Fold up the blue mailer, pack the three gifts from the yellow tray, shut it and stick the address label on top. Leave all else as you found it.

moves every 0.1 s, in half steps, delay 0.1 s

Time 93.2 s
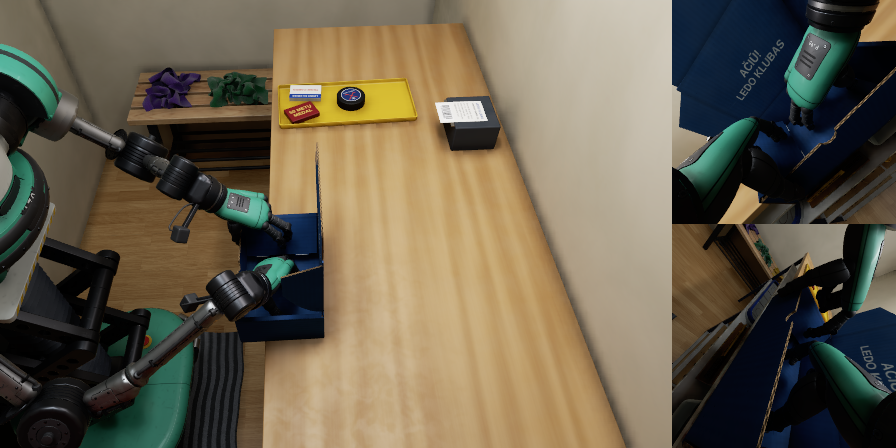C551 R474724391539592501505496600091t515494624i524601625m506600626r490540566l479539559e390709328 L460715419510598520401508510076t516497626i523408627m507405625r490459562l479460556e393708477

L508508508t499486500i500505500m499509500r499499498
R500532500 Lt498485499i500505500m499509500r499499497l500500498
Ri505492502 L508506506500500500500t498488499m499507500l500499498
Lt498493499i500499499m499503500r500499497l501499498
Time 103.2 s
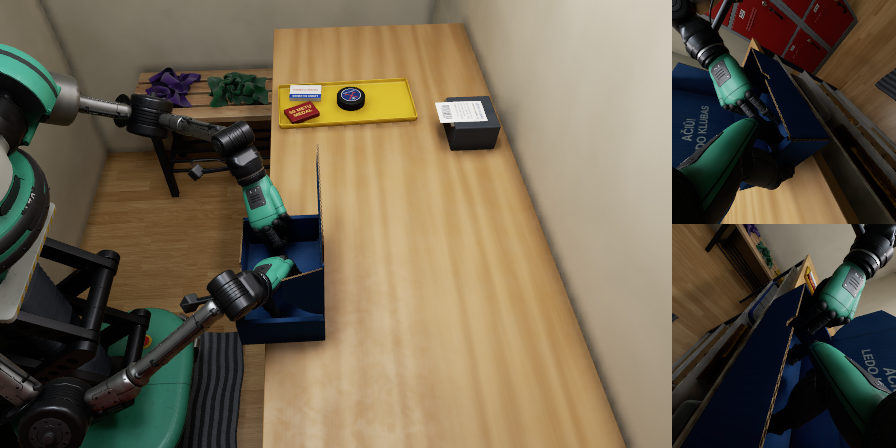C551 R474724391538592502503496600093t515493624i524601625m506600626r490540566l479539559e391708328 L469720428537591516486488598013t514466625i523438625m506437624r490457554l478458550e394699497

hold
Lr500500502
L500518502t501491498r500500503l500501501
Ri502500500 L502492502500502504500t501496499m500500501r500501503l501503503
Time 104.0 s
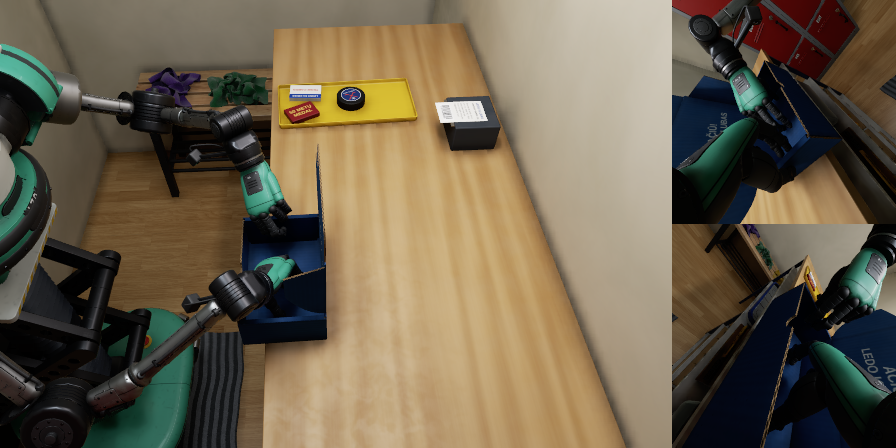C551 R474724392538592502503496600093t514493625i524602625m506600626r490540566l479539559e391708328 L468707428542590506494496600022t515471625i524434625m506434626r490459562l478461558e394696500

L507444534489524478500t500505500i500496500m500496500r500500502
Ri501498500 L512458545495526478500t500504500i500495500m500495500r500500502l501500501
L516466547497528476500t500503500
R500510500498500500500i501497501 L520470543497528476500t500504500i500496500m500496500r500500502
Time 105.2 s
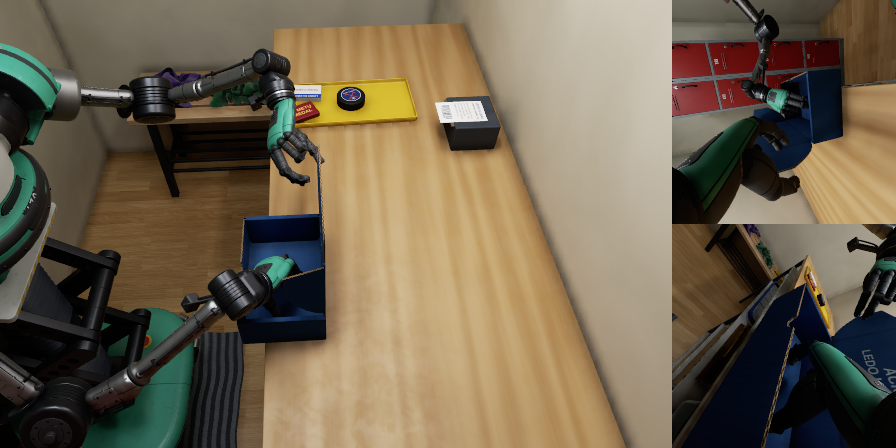C551 R474724392539592502503496600093t515493624i523601625m506600626r490540566l479539559e391709328 L488689443569558456554501584050t515485625i524420626m506420626r490460566l479461560e397691500

Rt502502501i501495501 L516500447494518490500t500509500m500493500
Ri501495501 L507500472498508496500
Ri501494501 L479500485502498502500i500498500
L443500480504492506500
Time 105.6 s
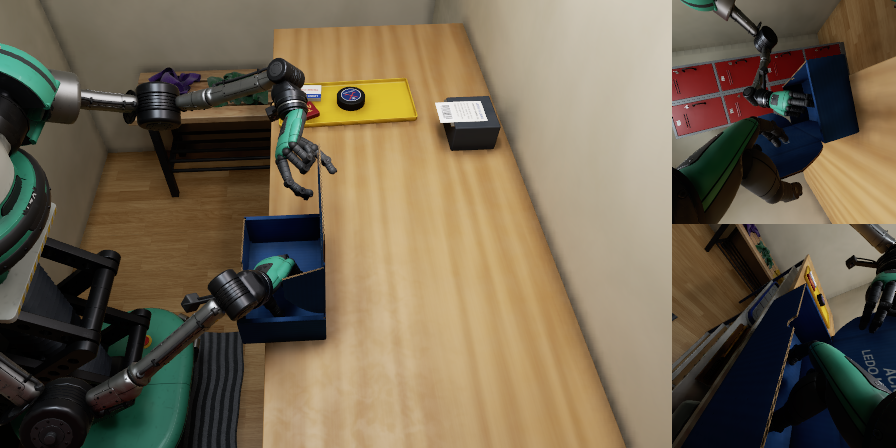C551 R474724392539592502503496600093t515493624i523601625m506600626r490540566l479539559e391708328 L488688435567554449560500580065t514494625i524413626m506413626r490460566l479461560e400691496

Rt502502501 L427500461508486510500
Rt502503501 L434498439509482514500t500498500
Ri502496501 L455496422509480518500t499496500
L475500415509478520500t499495500
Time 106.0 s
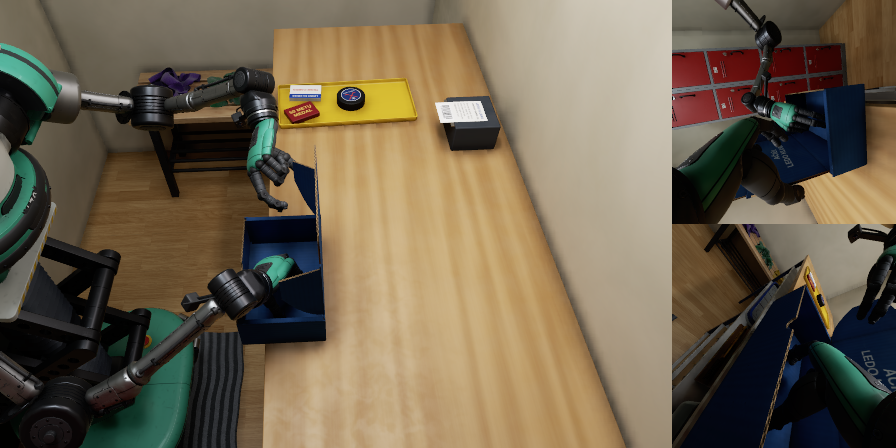C551 R474724392539592502503496600091t516493625i523599626m506600626r490540566l479539559e391709328 L475689425567564462549500587069t516497624i524413626m506413626r490460566l479461560e395695499

L501504414509478518500t499494500
Ri502497500 L527508415508480512500t499494500i500499499m500498499
L553510424504484508500i500499500
R500510498t501501500 L572508439502490506500m500499500
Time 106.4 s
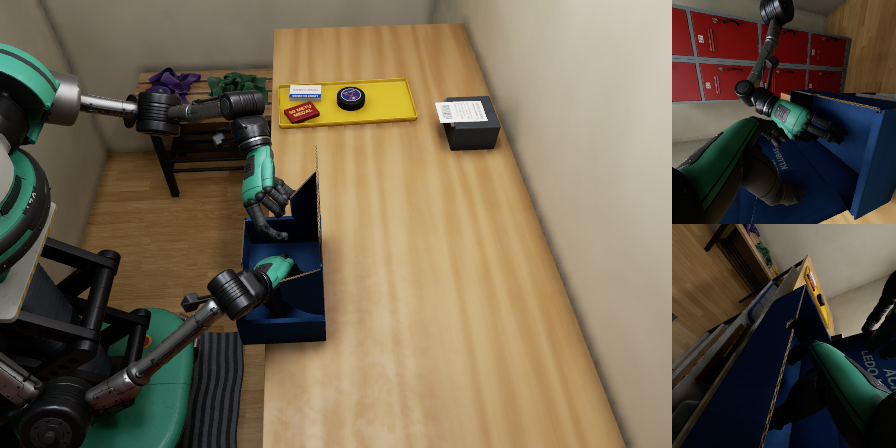C551 R474724392539592502503496600091t516494625i523599625m506600626r490540566l479539559e391709328 L480690408565572476535500594068t516495624i524412625m506412625r490460566l479461560e403692487

Rt500501500i503497501 L562506462500494504500t499495500
Ri503498501 L531502485t498497500
hold
Rt500501500 Li500501500m500501500
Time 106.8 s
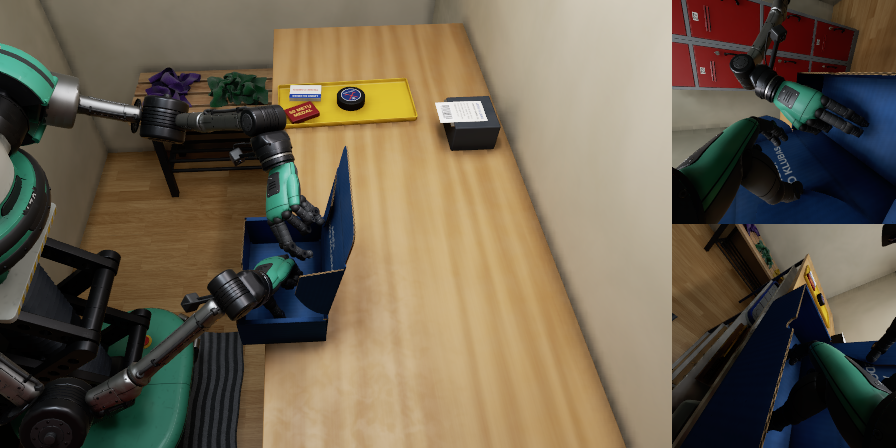C551 R474724392539592502504496600091t515494625i524600625m506600626r490540566l479539559e391708328 L487691403564574477533501595065t516492624i524412626m506412626r490460566l479461560e407688481

L488498506502496506500t497501501i500499500m500499500
L464490511505486518500t497500501i500501500m500501500
L445484516507480526500t498504501i500499500m500499500
Rt501500500 L439482518507478528500t498504500
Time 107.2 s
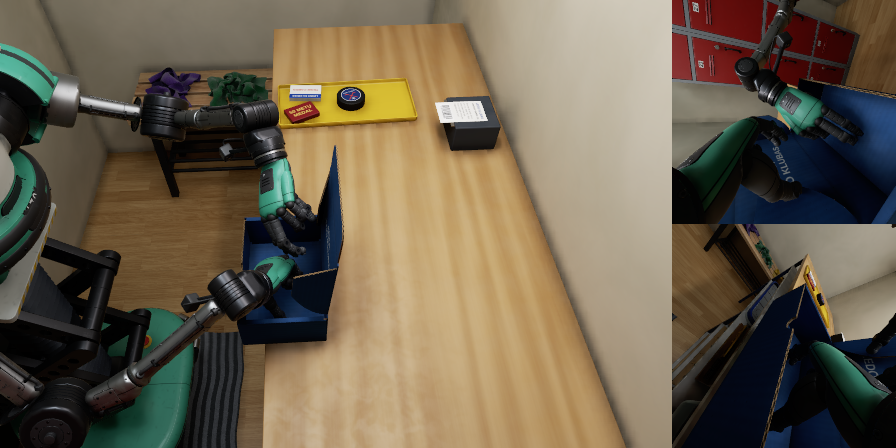C551 R474724392539592502504496600091t515494624i524600625m506600626r490540566l479539559e391709328 L480689405557581485524501597065t514492625i524412626m506412626r490460566l479461560e407688483

Ri502498501 L435482513505476528500t499508499i500496500m500496500
L428478509505474526500t499507499i500496500
L444482506503478518500t501504500
Ri502499500 L474492503t502501500
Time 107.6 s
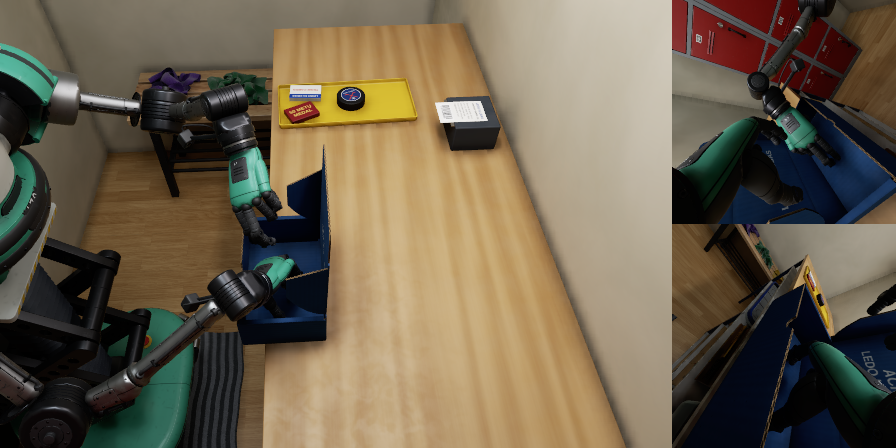C551 R474724392539592502503496600090t515494624i524600626m506600626r490540566l479539559e391709328 L466685408544590497506500600077t513500624i524408626m506408626r490460566l479461560e406687487

Rt501499500 Lt502499500
hold
hold
hold
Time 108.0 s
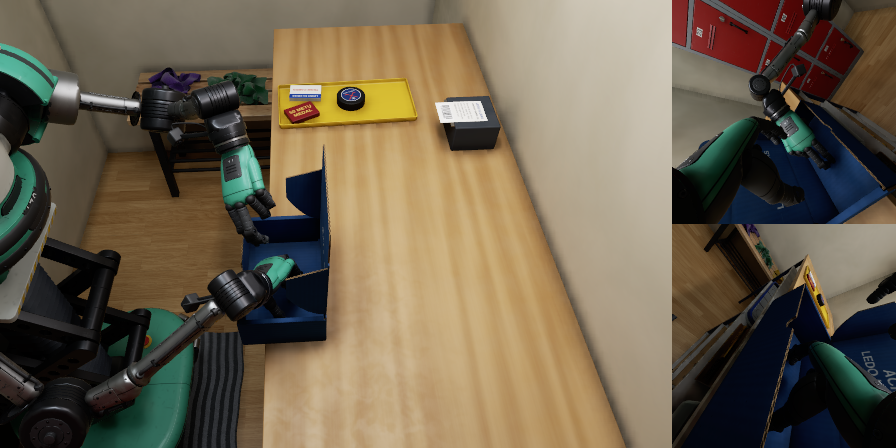C551 R474724392539592502503496600091t515494624i524600626m506600626r490540566l479539559e391709328 L465685408544590497506500600076t515499624i524408626m506408626r490460566l479461560e406687487

L500500498
Ri502499500 L498498498
Rt501499500
Ri502500500 L500498500
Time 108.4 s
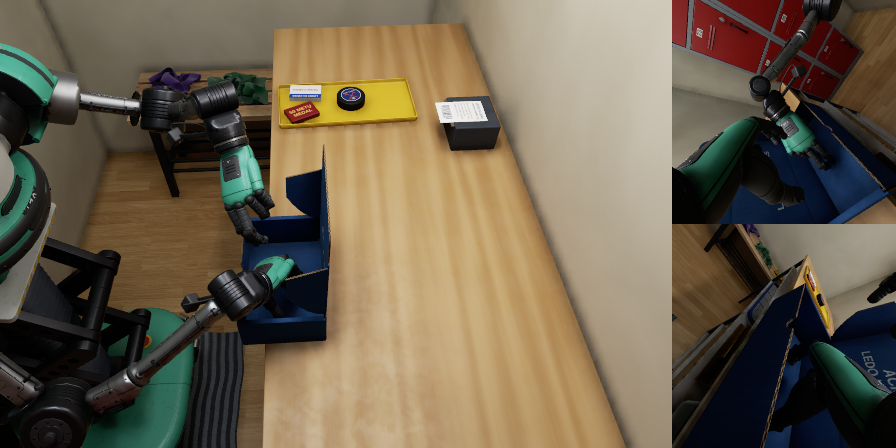C551 R474724392539592502503496600091t515494624i524600625m506600626r490540566l479539559e391709328 L465685408544590497506500600076t515499624i524408626m506408626r490460566l479461560e406687487

hold
Ri501500500
R498506500 L500500502500498502500i500499500m500499500
R484476501 L489496522500488506500
R468440503t501499499 L478490545498476512500t500501500i500499500m500498500
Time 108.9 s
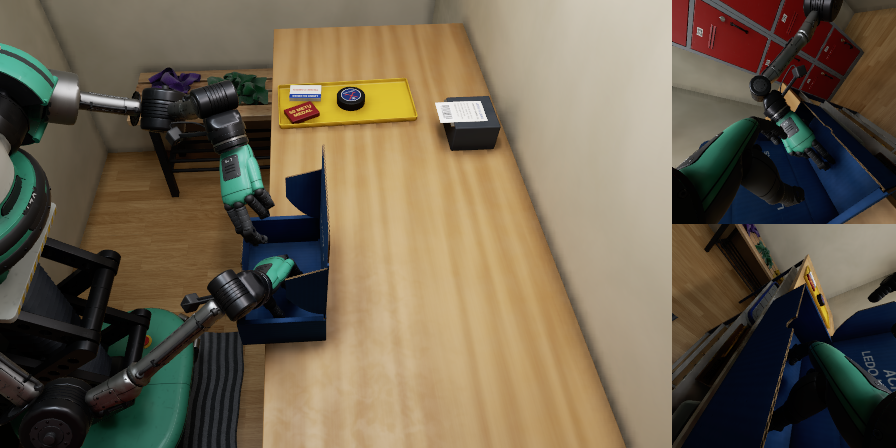C551 R473722392538593502503497600092t516493625i525600625m506600626r490540566l479539559e390708328 L464685410542591499502500600077t515499624i524407626m506408626r490460566l479461560e406687488

R456416506498500496500 L472488557497470516500
R445416512498498492500t499500500i499500500 L470488561499468518500t500502500i500499500
R437428514499494486500 L473492565499468516500t500501500m500499500
R429442515499492480500 L479498569497472514500t500501500i500498500
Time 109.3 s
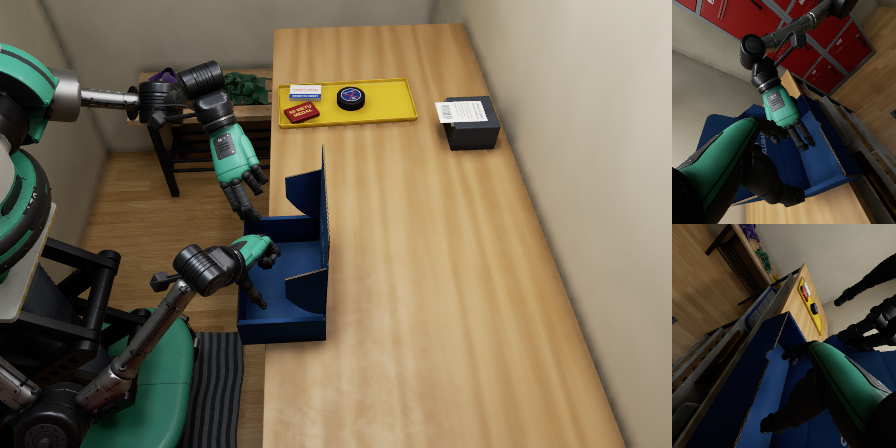C551 R462705394544590502501498600092t515492624i524600625m506600626r490540566l479539559e390706324 L458682423531595506479501598079t515501624i524406626m506406626r490460566l479461560e402688496

R421466519501490476500 L487506578498474510500i500499500
R417488521501490472500 L491510586500476508500m500499500
R419512519501490470500e425528471 L494514592500478504500
R429530515501488470500e411528470 L498518596500480502500t500501500i500499500
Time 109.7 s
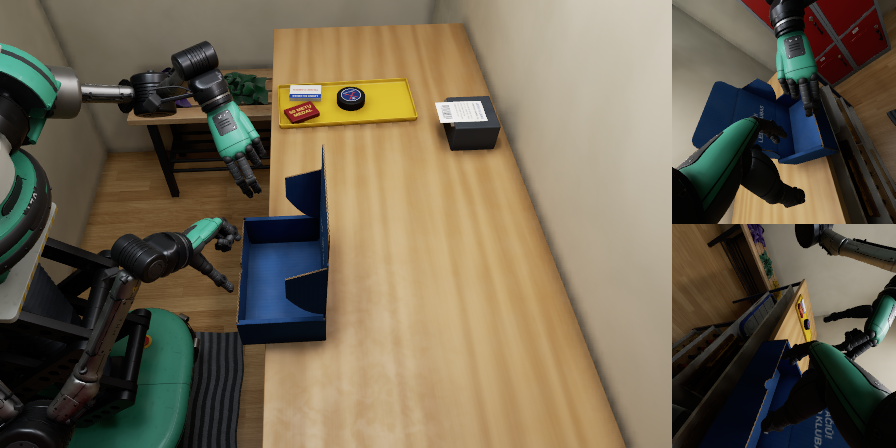C551 R446701398561579506494498600092t515493624i524600625m506600626r490540566l479539559e379711318 L455685441524597509462501592081t515501624i524405626m506405626r490460566l479461560e393690507

R462556509501488472500 L500520600502480502500
R500574504501490474500 L502522602502482500500m500499500
R544556502503494484500 L502524602500482500500
R576524503 L502524602500480500500
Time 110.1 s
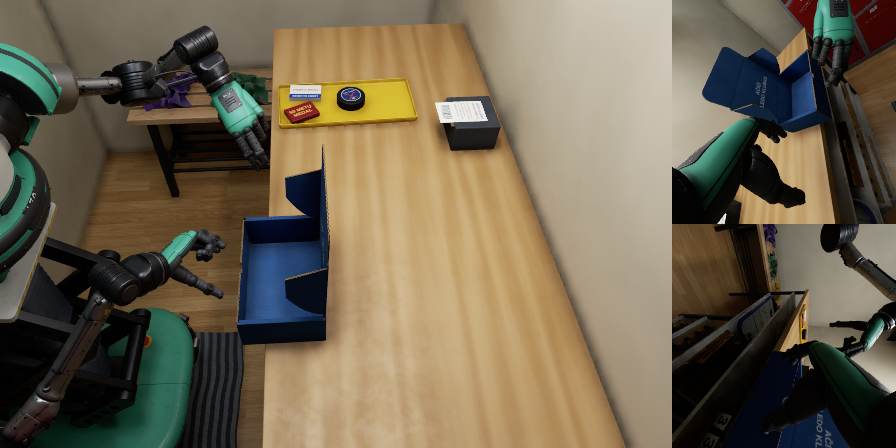C551 R445713399574567511487498599092t515493624i524600625m506600626r490540566l479539559e365714313 L455689463523597513449501586083t515502624i524405626m506405626r490460566l479461560e380690519

R592504506 L504522604502480502500
R594500506 L502524604502480502500t500501500i500499500m500499500
R592500504e559496536 L502522602500482500500
R590500502e557494538 L500522600500482500500
